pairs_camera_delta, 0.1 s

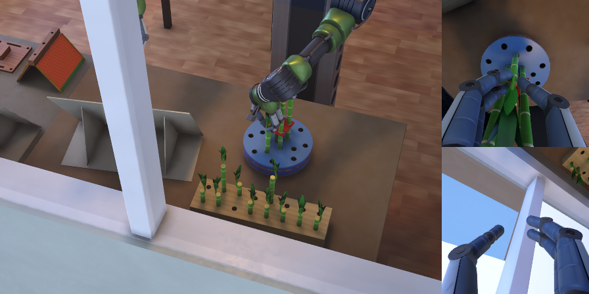R -239 -231 1587, -13 98 18, 94 7 35, 34, tips 0 -26 146, 12 25 147, -12 25 147. L 136 -67 1915, 13 58 81, -78 -44 44, 5, tips 0 10 146, 12 -13 146, -12 -11 147. Base. Camera 1602, -2 -65 -76

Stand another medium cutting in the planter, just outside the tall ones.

R: position x=+0 y=+0 z=+0 grip=+1 thumb thumb_x=+0 thumb_y=+0 thumb_z=+0 index index_x=+0 index_y=+0 index_z=+0 middle middle_x=+0 middle_y=+0 middle_z=+0 | L: position x=+0 y=+0 z=+0 grip=+4 thumb thumb_x=+0 thumb_y=+2 thumb_z=+0 index index_x=+0 index_y=-3 index_z=+0 middle middle_x=+0 middle_y=-3 middle_z=+0 | base forward=+0 left=+0 turn_left=+0.0
